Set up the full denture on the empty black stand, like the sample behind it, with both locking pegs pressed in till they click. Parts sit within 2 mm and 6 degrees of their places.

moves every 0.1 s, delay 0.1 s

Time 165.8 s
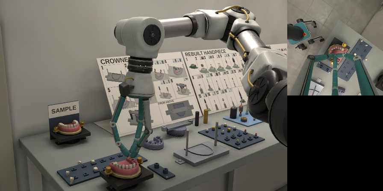C514 R499581427490599493432498573001t500492700i506504700m496502699e574505487

R505509495501492500500
hold
hold
hold
hold
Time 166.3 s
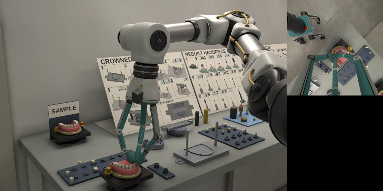C514 R501584426490599493423497564001t500492700i506504700m496502699e575508489

hold
hold
R499499498
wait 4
R500499499500499500500
R500500499500498500500
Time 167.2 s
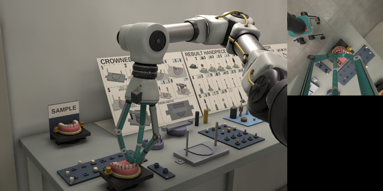C514 R501584425490599493423497564001t500492700i506504700m496502699e574508489

R500501498
R501502498
R501502498
R501502499
R500502499
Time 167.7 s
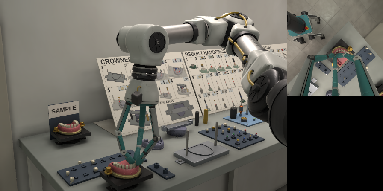C514 R501585425491599493422497563001t500492700i506504700m496502699e574509489

hold
R500501498
hold
hold
R501499499
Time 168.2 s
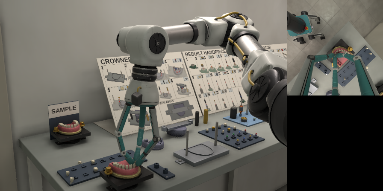C514 R501586425491599493422497563001t500492700i506504700m496502699e574509489

R501497499
R500496498
hold
hold
R500499498
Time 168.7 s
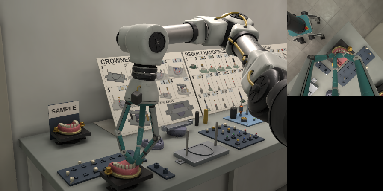C514 R500585425491599493422497563001t500492700i506504700m496502699e574509489

R501500498
R501501498
R501502498
R500502498
R500502498
hold
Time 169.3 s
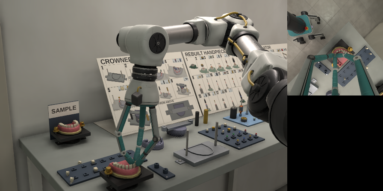C514 R501586425491599493422497563001t500492700i506504700m496502699e574509489

hold
R500499499
R500497499
R500496499
R500496499
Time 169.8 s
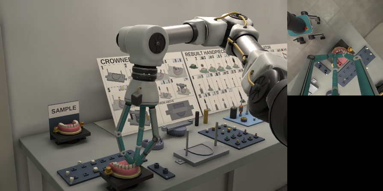C514 R500586425491599493422497563001t500492700i506504700m496502698e574509489

R500497499
R500499499
R500501499
R500502499
R501502499
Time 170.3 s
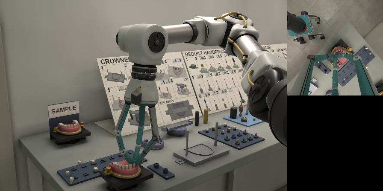C514 R500585425491599493422497563001t500492700i506504700m496502699e574509489

R501502498
hold
hold
hold
Ri497496499m501499500
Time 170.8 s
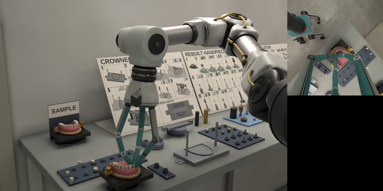C514 R500586425491599493422497563001t500492700i506504700m496502699e574510489

R500499499t500501500i499498500m501500500
Rt500499500i501500500m499500500
Rt500498500i501500500m499501500
Rt500498500i502501500m498501500
Rt500498500m497501500
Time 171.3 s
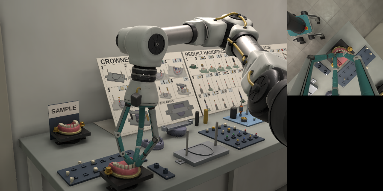C514 R500586426491599493422497563003t500490700i508505701m495503699e574510489

Rt500495500i506503500m494503500
Ri507504499m493504500
Ri504502499
Rm495503501
Rm496503502
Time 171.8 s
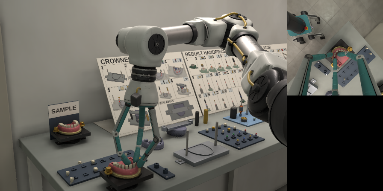C514 R500586426491599493422497563017t500485700i514508700m489506698e574510489

Rm496503502
hold
Rm496502501
hold
hold
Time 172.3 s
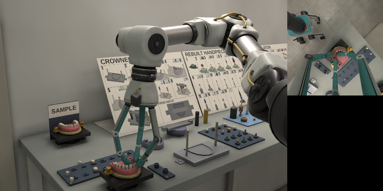C514 R500586425491599493422497563018t500485700i514508700m487508699e574510489

R500489503500504500500
R498481510500511499500m496501502
R494480527500526497500m497500501
R491487542499541494500m502499500
R488495555500551493500m503498499
R487498560500556493500e511475489
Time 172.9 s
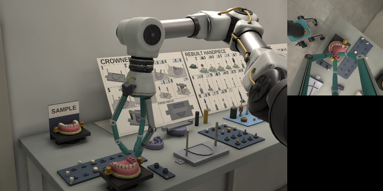C514 R499581433492600494440500580021t500485700i514508700m484509701e578505487

R487499560502556494500e505476489
R488502556502553495500e500479490
R491509545503542496500
R494518532502530497500
R497527517502517499500
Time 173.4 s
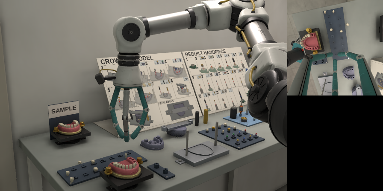C514 R494582457499600498512502599019t500485700i514508700m486508700e580495483

R499532507501508500500
R501524501
hold
R501502499
R501499499
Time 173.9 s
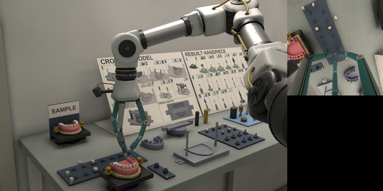C514 R493593462500600499527501596019t500485700i514508700m486508700e577497484

hold
hold
R501504499
R501508500500499500500
R502512500
R501512499500499500500
